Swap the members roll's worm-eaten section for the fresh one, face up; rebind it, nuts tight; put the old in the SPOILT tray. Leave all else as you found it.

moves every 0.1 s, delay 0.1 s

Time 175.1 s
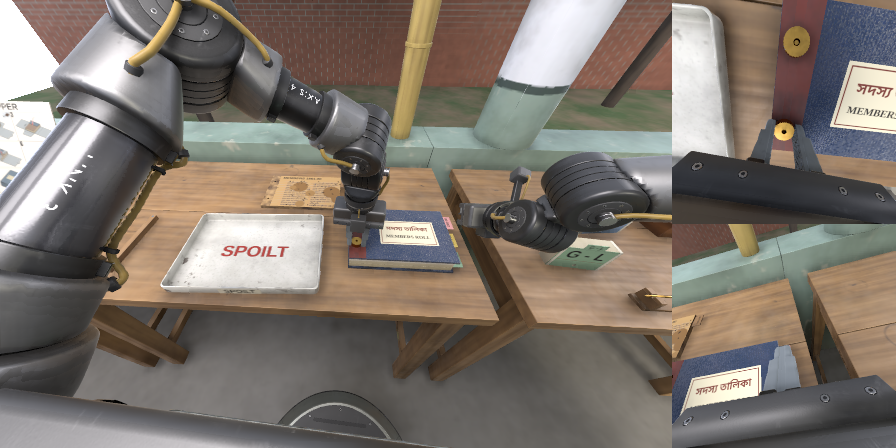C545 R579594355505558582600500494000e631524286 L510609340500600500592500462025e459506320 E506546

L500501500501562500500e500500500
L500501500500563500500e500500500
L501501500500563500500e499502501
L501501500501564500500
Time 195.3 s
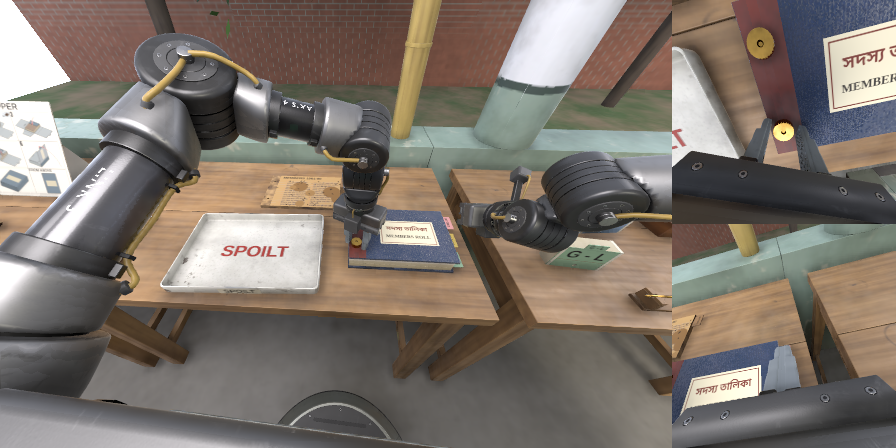C545 R579593355505558582600500494000e631524286 L510610340501600500596500471035e453520328 E506546

L500500499499437500500
L500500500500437500500e501499500
L500500500500436500500e500502501
L500499500500437500500e501497499
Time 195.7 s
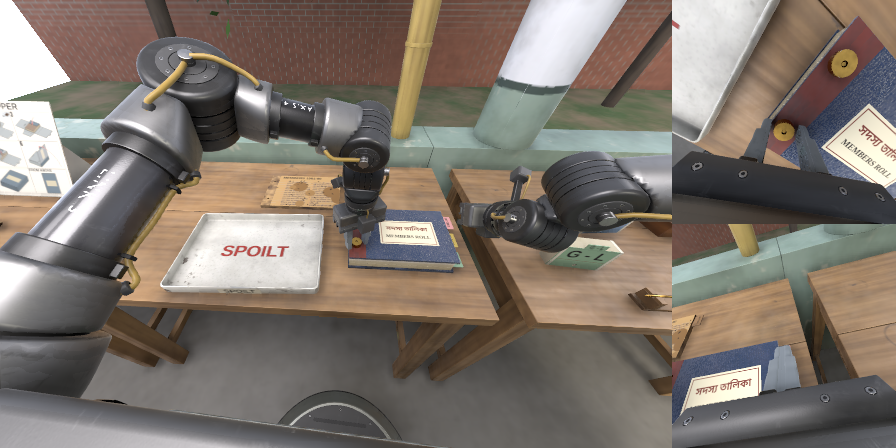C545 R579594355505558582600500494000e631524286 L510610340500600500583500556035e453521328 E506546

L500500499499438500500e499501500
L500500500500437500500e500498499
L500500500500437500500e500500500
L500499500500437500500e500497499
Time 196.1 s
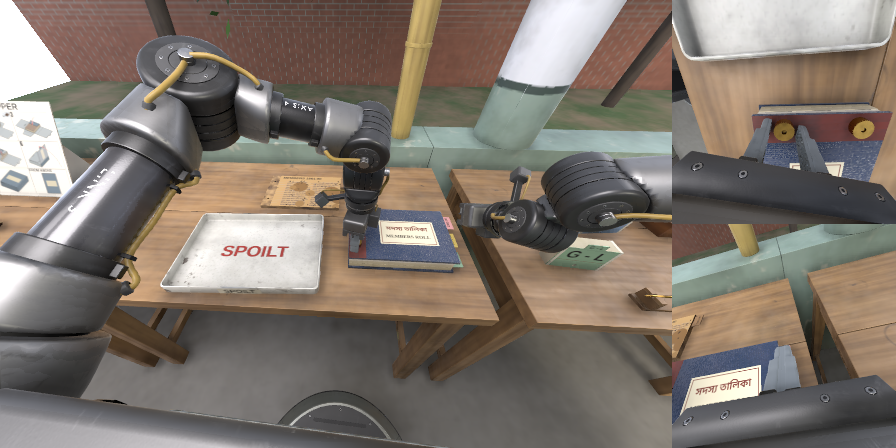C545 R579594355505558582600500494000e631524286 L510610340500600500509500600035e453520328 E506546

L500500500499437500500e499500500
L500500500499437500500e499500500
L499500500500441500465
L499500500500461500500
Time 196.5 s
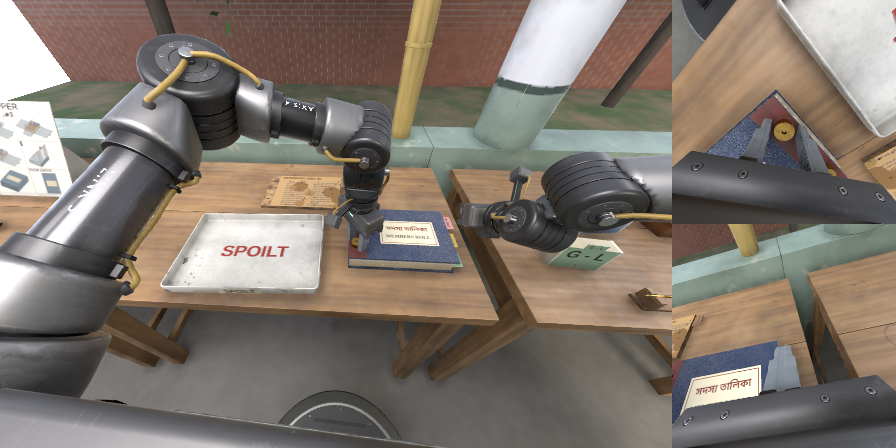C545 R579594355505558582600500494000e631524286 L510610340500600500429500571035e453521328 E506546

L500500499500484499500
L500500500
L500500500500500500500
hold
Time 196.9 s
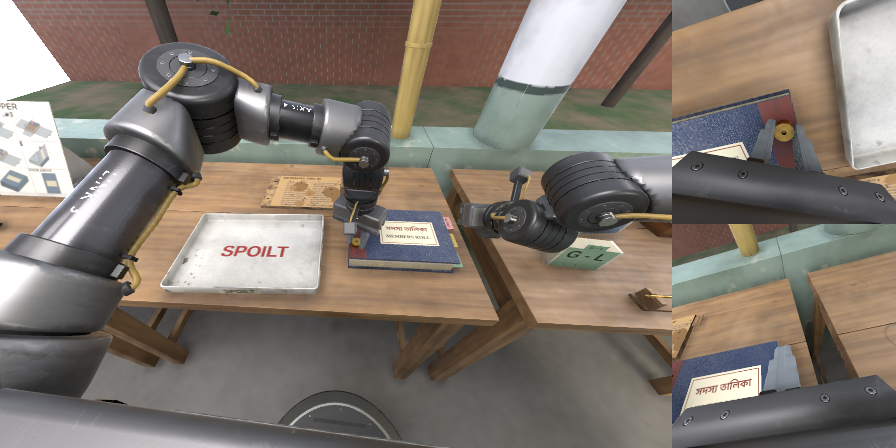C545 R579594355505558582600500494000e631524286 L510610340501600500414500552025e453522329 E506546

L500500500500504500500
L500500500500525500500e502492497
L500500500500547500500
L500500500500560500500
